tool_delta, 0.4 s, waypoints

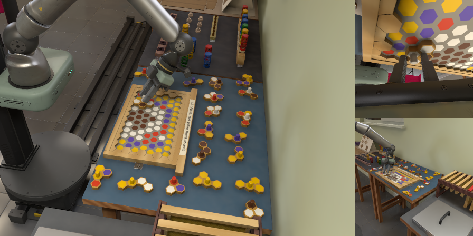R -67 744 938, -52 83 -20, 37 1 -93, 26. Base. Camera 779, 4 67 74, 100 -6 0

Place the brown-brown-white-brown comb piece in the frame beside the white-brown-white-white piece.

R490502477499499500500
